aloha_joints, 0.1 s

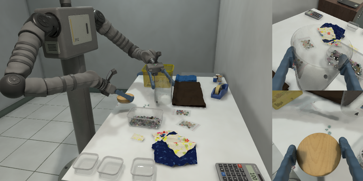R joints 30 55 -70 127 -153 37 1, 400 -52 90, 37 70 -61, 89 -46 0, 97. L joints 33 35 -51 105 -146 41 -7, 604 18 158, 59 -67 -45, -75 -66 0, 101. Camera 941 -994 558, -41 83 -37, 90 43 -5
[0.580, 0.603, -0.896, 1.827, -2.557, 0.713, -0.130, 0.81, 0.520, 0.957, -1.225, 2.214, -2.668, 0.653, 0.022, 0.79]

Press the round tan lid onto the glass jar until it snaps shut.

[0.578, 0.603, -0.895, 1.829, -2.558, 0.711, -0.128, 0.74, 0.620, 0.940, -1.176, 2.256, -2.646, 0.790, 0.060, 0.71]
